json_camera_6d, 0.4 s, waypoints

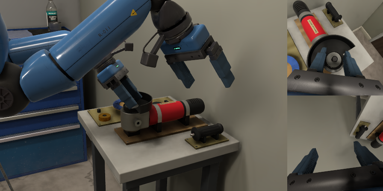R 136 -34 649, 53 71 46, -65 0 76, 94. L -29 13 891, 61 78 13, -26 35 -90, 45. Base. Camera 449, 2 -93 -36
{"right": {"position": [0.136, -0.034, 0.649], "rotation": [-0.540, 0.705, -0.460, -0.651, -0.004, 0.759], "gripper": 0.094}, "left": {"position": [-0.029, 0.013, 0.891], "rotation": [0.750, -0.519, -0.411, -0.256, 0.345, -0.903], "gripper": 0.045}, "base": [0.000, 0.000, 0.000]}

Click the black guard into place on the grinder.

{"right": {"position": [0.136, -0.033, 0.648], "rotation": [-0.535, 0.706, -0.465, -0.656, 0.000, 0.755], "gripper": 0.094}, "left": {"position": [-0.029, 0.030, 0.897], "rotation": [0.747, -0.519, -0.415, -0.262, 0.344, -0.902], "gripper": 0.045}, "base": [0.000, 0.000, 0.000]}
